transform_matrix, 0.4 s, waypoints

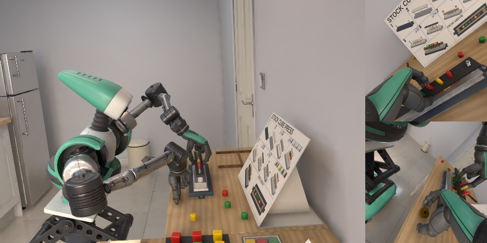R 394 -159 15, 0 0 -100, -1 100 0, 53, tips 15 13 125, 24 81 126, 7 81 125, -10 40 66, -22 39 59. L 484 21 81, -1 0 -100, -100 -1 1, 26, tips 15 -26 124, 24 -67 125, 6 -67 125, -10 -43 56, -22 -41 51. Base. Camera 468 -1352 544, -3 98 -21, 100 1 -7
right matrix: -1.000 -0.008 0.000 0.394 -0.008 1.000 -0.002 -0.159 0.000 -0.002 -1.000 0.015; gripper: 0.053; thumb: 0.015 0.013 0.125; index: 0.024 0.081 0.126; middle: 0.007 0.081 0.125; ring: -0.010 0.040 0.066; little: -0.022 0.039 0.059
left matrix: 0.007 -1.000 -0.006 0.484 -1.000 -0.007 -0.004 0.021 0.004 0.006 -1.000 0.081; gripper: 0.026; thumb: 0.015 -0.026 0.124; index: 0.024 -0.067 0.125; middle: 0.006 -0.067 0.125; ring: -0.010 -0.043 0.056; little: -0.022 -0.041 0.051
base: 0.000 0.000 0.000

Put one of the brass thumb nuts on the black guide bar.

right matrix: -1.000 0.000 -0.005 0.394 0.000 1.000 -0.001 -0.159 0.005 -0.001 -1.000 0.015; gripper: 0.038; thumb: 0.015 0.020 0.125; index: 0.024 0.071 0.126; middle: 0.006 0.073 0.125; little: -0.021 0.039 0.059
left matrix: 0.012 -1.000 -0.009 0.483 -1.000 -0.012 -0.004 0.021 0.003 0.009 -1.000 0.085; gripper: 0.029; thumb: 0.015 -0.025 0.124; index: 0.024 -0.069 0.125; middle: 0.006 -0.068 0.125; ring: -0.011 -0.043 0.056; little: -0.021 -0.041 0.052
